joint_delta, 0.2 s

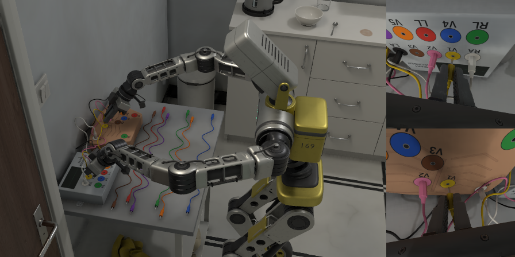R joints 89 21 -100 52 92 -42 6, 710 -123 90, 57 29 -77, -45 89 -1, 11. L joints 92 30 -104 65 82 -41 24, 690 172 89, 61 -20 -77, 31 95 0, 11. Torso joints 362. Base. Camera 135 1433 1436, 11 -75 -65, -99 -15 1

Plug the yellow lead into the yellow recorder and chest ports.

R493498500497498505498490 L495501499502495504504490 B500500500
